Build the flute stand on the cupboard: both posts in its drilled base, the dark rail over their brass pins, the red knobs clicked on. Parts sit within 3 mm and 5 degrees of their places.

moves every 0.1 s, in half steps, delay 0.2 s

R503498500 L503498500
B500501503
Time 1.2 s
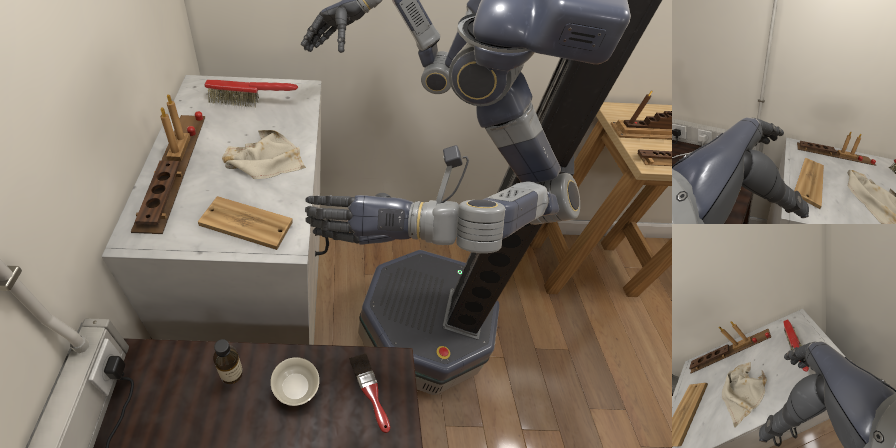C549 R496637528467565431420520556096t515488623i521606624m504606625r487607622l472604602e581662543 L506636386448554566586534539096t515512623i521394624m504394625r487393622l472396602e611650404

B501504511
B502508523
R500500497 B503511534
B503515544
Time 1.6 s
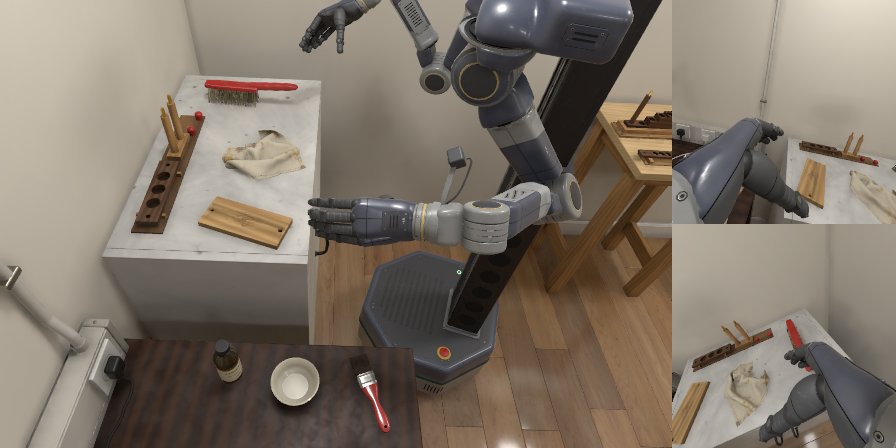C549 R495636525469564430419520555096t515488623i521606624m504606625r487607622l472604602e580662542 L508635383447554565585534541096t515512623i521394624m504394625r487393622l472396602e611649404

B503518553
B504521561
B504523568
B504524572
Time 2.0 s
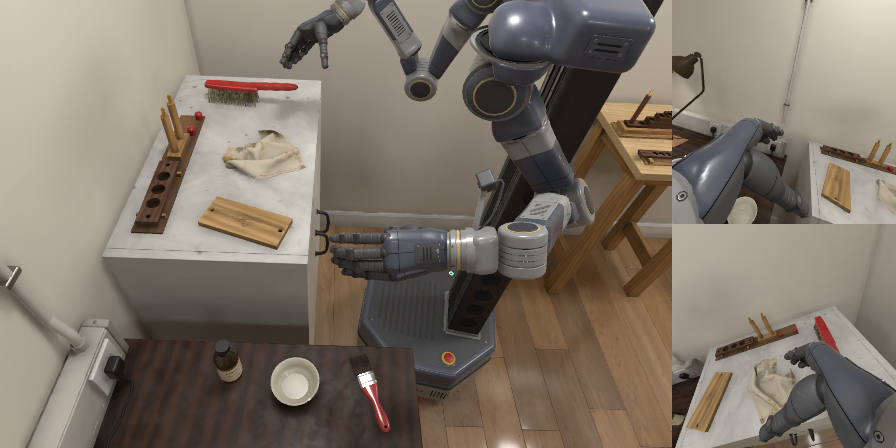C549 R484637503480565426412520542096t515488623i521606624m504606625r487607622l472604602e567662533 L517635364438554557578534553096t515512623i521394624m504394625r487393622l472396602e616649400

B504525575
B505526577
B505526577
B504525575
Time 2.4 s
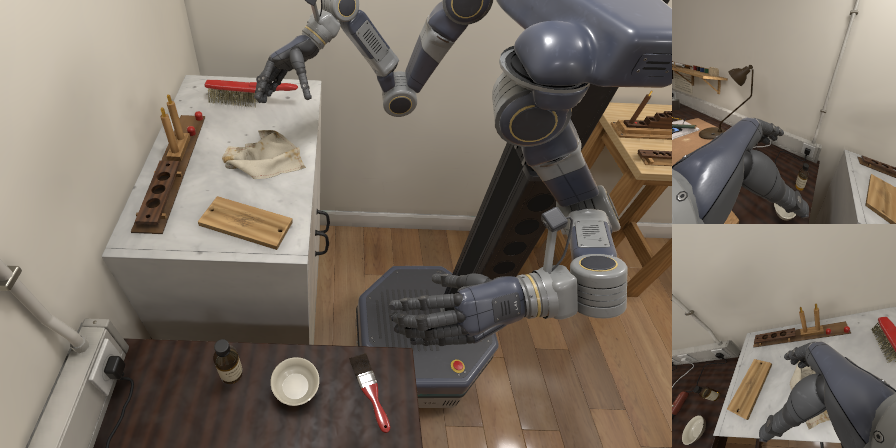C549 R474637465497565424404520521096t515488623i521606624m504606625r487607622l472604602e549662513 L538636337427554541564534569096t515512623i521394624m504394625r487393622l472396602e626649395

B504524571
B504522566
B504520559
B503517551
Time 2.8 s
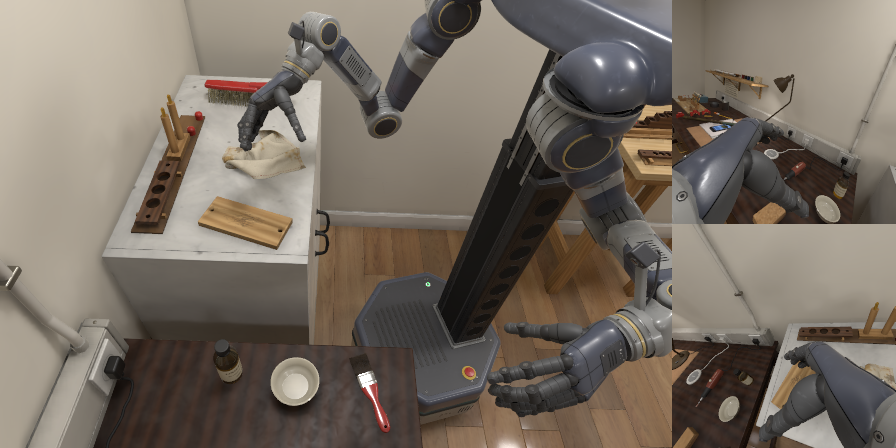C549 R473637425514565425402520499096t515488623i521606624m504606625r487607622l472604602e535662489 L564636315419554524547533582096t515512623i521394624m504394625r487393622l472396602e637649392

B503514541
B502510531
B501507520
B501503509
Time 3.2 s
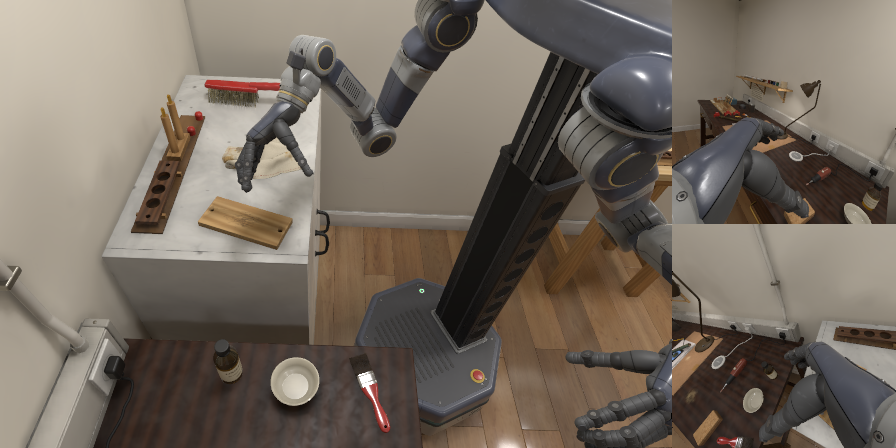C549 R477637400525565428403520485096t515488623i521606624m504606625r487607622l472604602e528662471 L584636305417554512534533588096t515512623i521394624m504394625r487393622l472396602e645649391

hold
hold
hold
L502500501
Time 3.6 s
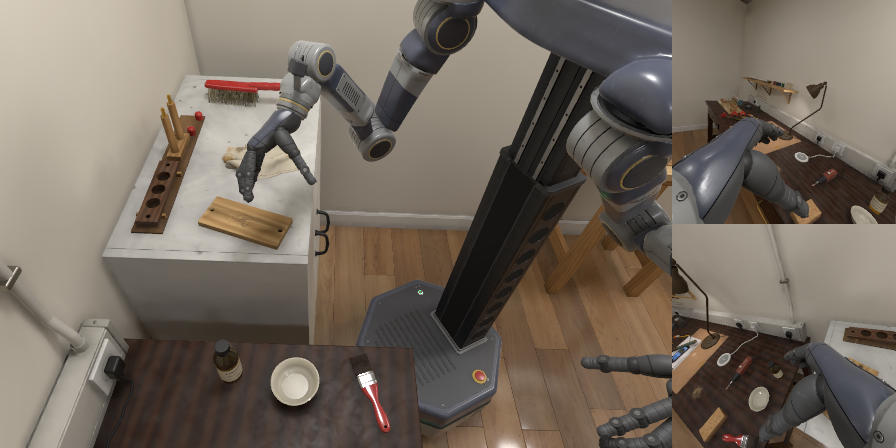C549 R478637396526565428404520482096t515488623i521606624m504606625r487607622l472604602e527662467 L587636303416554510532534589096t515512623i521394624m504394625r487393622l472396602e647650391

hold
hold
hold
hold
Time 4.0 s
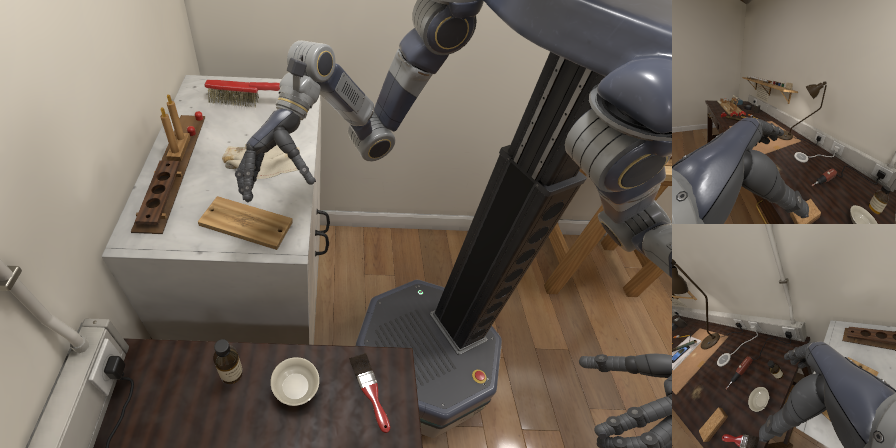C549 R478637396526565428404520483096t515488623i521606624m504606625r487607622l472604602e527662467 L587636303416554510532533589096t515512623i521394624m504394625r487393622l472396602e647650391

hold
Ri501500500r500495501
Rm501500500r500472499l501485506
Ri502500500m502500500r501440477l505454502
Rr502443452l507438477
Rr505469448l506455454
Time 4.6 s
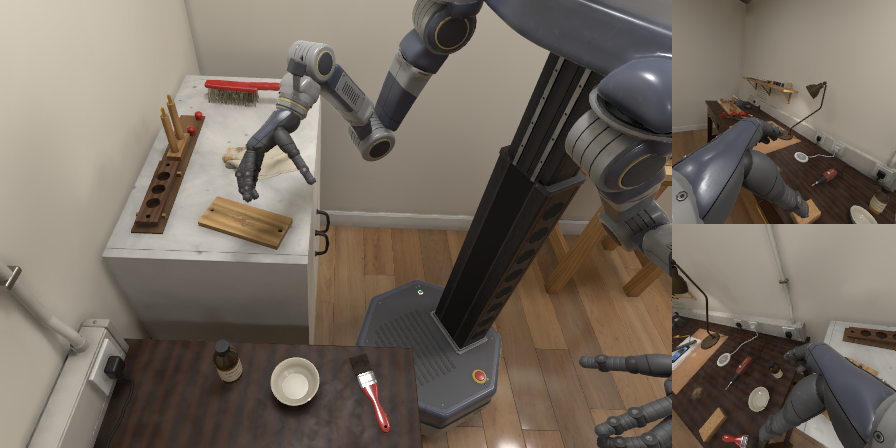C549 R478637396526565428404520482096t515488623i522605624m505606625r487586622l473594607e527662467 L587636304416554510532534589096t515512623i521394624m504394625r487393622l472396602e647650391

Rr502494470l504484459
Rr500499493l500499479
Rr500500498l501500497
Rr500500497l501500498
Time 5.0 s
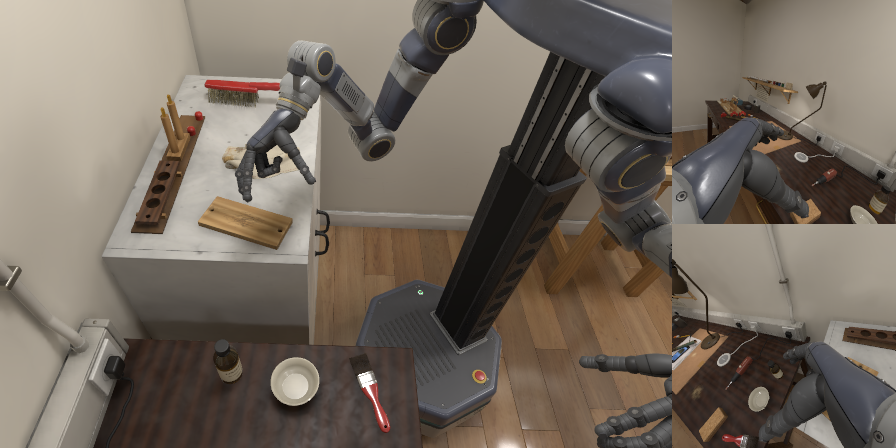C549 R478637396526565428404520483096t515488623i523606624m506606625r490540568l478539564e527662467 L587636304416554510532534589096t515512623i521394624m504394625r487393622l472396602e647650391

R495494503500500503500
R484486507501502508500r500500499
R468478512500506516500e489496491
R456468518501508524500e487494484
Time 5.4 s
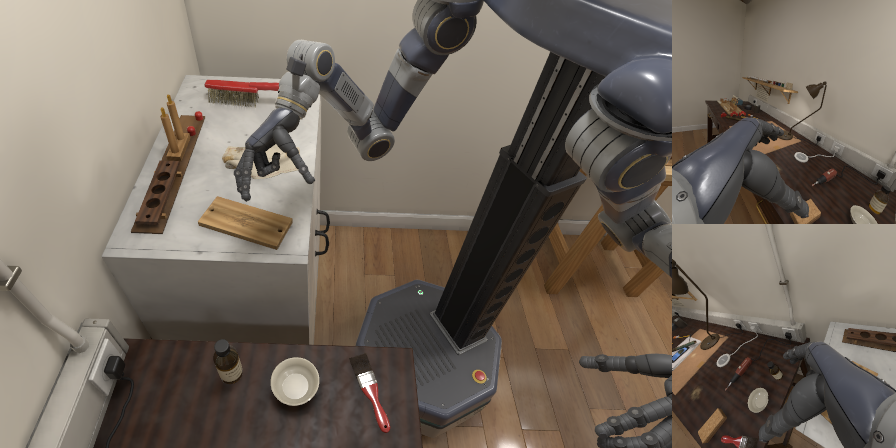C549 R477636396525565429403518483096t515488623i523606624m506606625r490540566l479539560e527661467 L587636304416554510532534589096t515512623i521394624m504394625r487393622l472396602e647650391

R444454523501508530500e480488480
R432442531503512534500e475484476
R425432539504514538500e472482471
R420422548505518544500e469478466
